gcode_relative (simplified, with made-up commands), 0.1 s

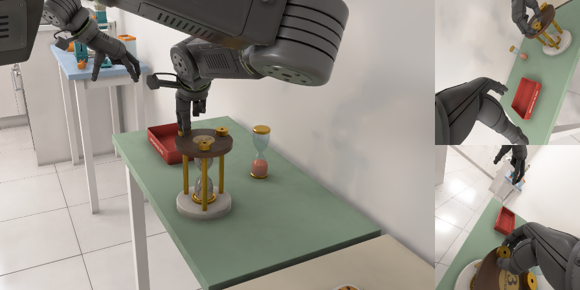R 426 -49 174, -1 -1 -100, 58 81 -1, 19, tips 13 24 104, 20 57 105, 5 55 104, -8 36 48, -18 35 43. L 431 210 229, 20 24 -95, -77 64 0, 81, tips 13 11 103, 20 -89 104, 5 -89 105, -8 -34 56, -18 -32 50. Base. Camera -128 -685 533, 65 63 -42, 70 -71 1

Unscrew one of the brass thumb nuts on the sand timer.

T1 G91 G1 X-0.3 Y0.2 Z-0.4 A0.1 B0.2 C8.0 S4.5
